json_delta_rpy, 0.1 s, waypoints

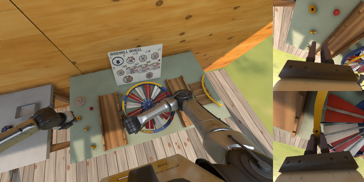R 234 3 114, 0 0 -100, 61 -79 0, 13. L 352 353 195, 0 -1 -100, 39 -92 1, 18. Base. Head -15 69. Camera 214 -15 800, 35 -9 -93, -26 -97 0

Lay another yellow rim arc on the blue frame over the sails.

{"right": {"position": {"x": -1.0, "y": -0.3, "z": -2.8}, "rotation": {"roll": 0.0, "pitch": -0.1, "yaw": -0.1}, "grip": 0.00}, "left": {"position": {"x": -0.3, "y": 0.4, "z": -0.3}, "rotation": {"roll": 0.1, "pitch": 0.0, "yaw": -0.6}}, "base": {"forward": -0.5, "left": 0.0, "turn_left": 0.0}, "head": {"pan": 0.4, "tilt": -0.5}}
